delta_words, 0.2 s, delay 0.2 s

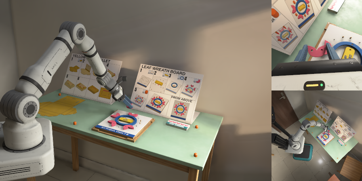R -7 629 1452, 69 72 6, 9 0 -100, 54. Camera 1488, 1 35 94, 100 -4 0

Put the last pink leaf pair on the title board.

R right 50 down 6 near 86 cw 9 close 9
